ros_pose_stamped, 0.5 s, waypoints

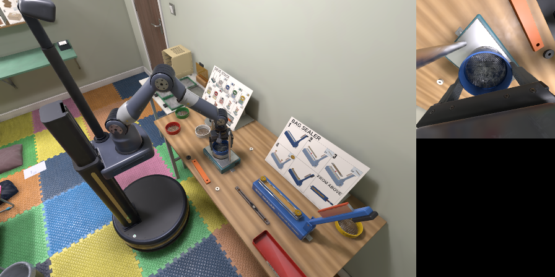R 494 -289 106, -1 0 -100, -90 43 1, 102. Base. Camera 18 -979 1051, 34 60 -72, 83 -55 -6
pose: {position: {x: 0.4936, y: -0.2894, z: 0.1062}, orientation: {x: 0.535, y: -0.845, z: -0.002, w: 0.003}}
gripper: {position: 0.1024}
base: {forward: 0.0000, left: 0.0000, turn_left: 0.000}

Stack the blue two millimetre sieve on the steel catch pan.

pose: {position: {x: 0.4943, y: -0.2895, z: 0.1056}, orientation: {x: 0.535, y: -0.845, z: -0.002, w: 0.003}}
gripper: {position: 0.1100}
base: {forward: 0.0002, left: -0.0002, turn_left: 0.000}
